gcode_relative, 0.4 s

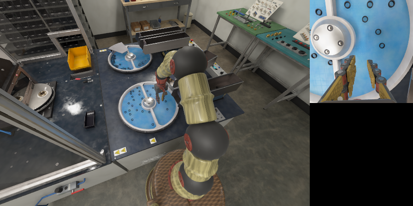R 604 -80 96, -2 0 -100, 4 -100 0, 28. Base. Camera 47 166 902, 55 -19 -81, -33 -94 0

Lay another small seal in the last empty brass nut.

G91 G1 X63.5 Y-44.1 Z-21.3 A0.0 B-0.3 C-1.4 S27.6
